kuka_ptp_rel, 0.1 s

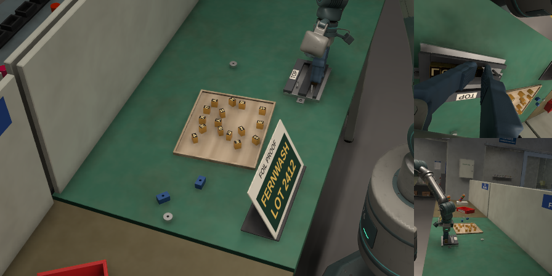R joints 66 30 104 18 65 -57, 281 -393 37, 14 39 -91, 30 86 42, 14. Torso joints 39. Base. Camera 547 1064 1225, 3 -71 -70, -100 -2 -3

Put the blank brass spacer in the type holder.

PTP_REL {A1 0.02, A2 -0.14, A3 -0.10, A4 -0.04, A5 0.23, A6 0.07}
GRIP(27.0)
